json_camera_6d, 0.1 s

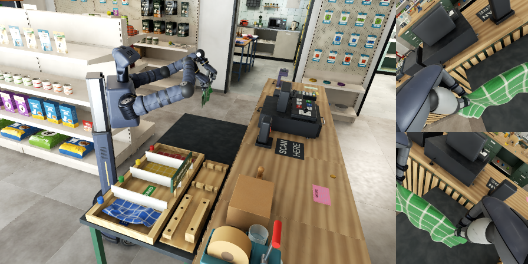R 41 -299 1768, -2 76 65, 99 12 -11, 0, tips 15 42 126, 17 55 127, 7 45 63, -10 43 56, -22 42 51. L 95 -373 1908, -7 90 42, -96 -18 23, 0, tips 15 -39 126, 17 -52 126, 6 -45 63, -10 -43 56, -22 -42 51. Base. Camera 929, 5 -87 -49
{"right": {"position": [0.041, -0.299, 1.768], "rotation": [0.165, -0.634, 0.755, 0.986, 0.122, -0.113], "gripper": 0.000, "thumb": [0.015, 0.042, 0.126], "index": [0.017, 0.055, 0.127], "middle": [0.007, 0.045, 0.063], "ring": [-0.010, 0.043, 0.056], "little": [-0.022, 0.042, 0.051]}, "left": {"position": [0.095, -0.373, 1.908], "rotation": [-0.283, 0.390, -0.876, -0.956, -0.184, 0.227], "gripper": 0.000, "thumb": [0.015, -0.039, 0.126], "index": [0.017, -0.052, 0.126], "middle": [0.006, -0.045, 0.063], "ring": [-0.010, -0.043, 0.056], "little": [-0.022, -0.042, 0.051]}, "base": [0.000, 0.000, 0.000]}

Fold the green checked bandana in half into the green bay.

{"right": {"position": [0.040, -0.299, 1.768], "rotation": [0.165, -0.634, 0.755, 0.986, 0.122, -0.113], "gripper": 0.000, "thumb": [0.017, 0.069, 0.115], "index": [0.021, 0.027, 0.114], "middle": [0.007, 0.044, 0.063], "ring": [-0.010, 0.043, 0.056], "little": [-0.021, 0.041, 0.051]}, "left": {"position": [0.095, -0.373, 1.908], "rotation": [-0.283, 0.390, -0.876, -0.956, -0.184, 0.226], "gripper": 0.000, "thumb": [0.018, -0.066, 0.115], "index": [0.022, -0.026, 0.114], "middle": [0.006, -0.045, 0.063], "ring": [-0.010, -0.043, 0.056], "little": [-0.022, -0.042, 0.051]}, "base": [0.000, 0.000, 0.000]}
